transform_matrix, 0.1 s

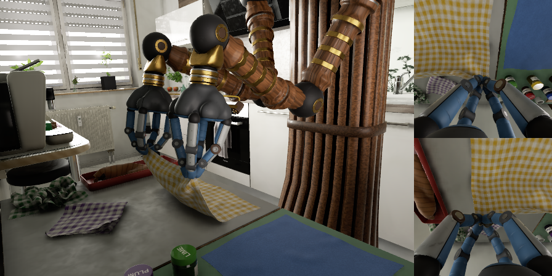R 689 -95 903, 21 0 -98, 70 70 15, 7, tips 0 -13 176, 10 -2 174, -2 13 174, -12 1 174. L 689 141 904, 21 0 -98, -69 71 -15, 0, tips 0 7 181, 12 0 183, -1 -11 184, -11 -1 181. Base. Camera 1007 630 1100, -58 -79 -22, -80 60 -5
right matrix: -0.684 0.699 0.210 0.689 0.714 0.700 -0.004 -0.095 -0.150 0.147 -0.978 0.903; gripper: 0.007; thumb: 0.000 -0.013 0.176; index: 0.010 -0.002 0.174; middle: -0.002 0.013 0.174; ring: -0.012 0.001 0.174
left matrix: -0.697 -0.685 0.211 0.689 -0.701 0.713 -0.003 0.141 -0.149 -0.150 -0.977 0.904; gripper: 0.000; thumb: 0.000 0.007 0.181; index: 0.012 0.000 0.183; middle: -0.001 -0.011 0.184; ring: -0.011 -0.001 0.181
base: 0.000 0.000 0.000

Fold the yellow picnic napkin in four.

right matrix: -0.684 0.699 0.211 0.686 0.714 0.700 -0.004 -0.095 -0.151 0.147 -0.978 0.902; gripper: 0.000; thumb: 0.000 -0.007 0.173; index: 0.002 0.000 0.169; middle: 0.000 0.004 0.169; ring: -0.004 0.000 0.170
left matrix: -0.697 -0.685 0.212 0.688 -0.702 0.712 -0.002 0.141 -0.149 -0.150 -0.977 0.902; thumb: 0.000 -0.009 0.171; index: -0.015 0.000 0.167; middle: 0.000 0.016 0.168; ring: 0.012 0.000 0.166
